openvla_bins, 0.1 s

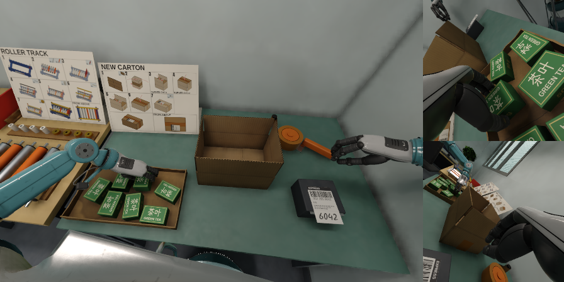R 365 51 489, -37 39 84, -79 -61 -6, 6, tips 15 37 124, 21 57 126, 4 58 125. L -247 135 623, 0 50 87, -100 0 0, 46, tips 15 -15 124, 21 -77 125, 4 -77 125. Base. Head 12 52. Camera 624, 0 -61 -79

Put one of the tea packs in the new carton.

128 128 128 128 128 128 15 128 128 128 128 128 128 128 128 128 128 121 119 128 128 128 84 128 128 128 128 128 128 128 128 128 128 128 128 128 128
